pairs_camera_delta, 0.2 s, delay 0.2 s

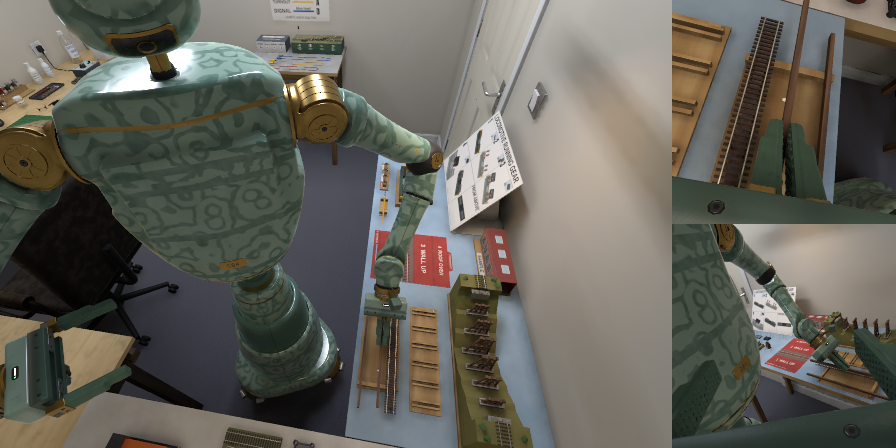R -342 175 479, 84 -38 38, 54 66 -52, 110. L 124 317 854, -9 99 9, -99 -10 12, 5. Base. Camera 1726, -3 -65 -76

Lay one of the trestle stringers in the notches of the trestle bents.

R: position x=+0 y=+0 z=+0 | L: position x=+76 y=-32 z=-55 rotation rx=-0.1 ry=+0.0 rz=+0.2 grip=-4 | base forward=+0 left=+0 turn_left=+0.0
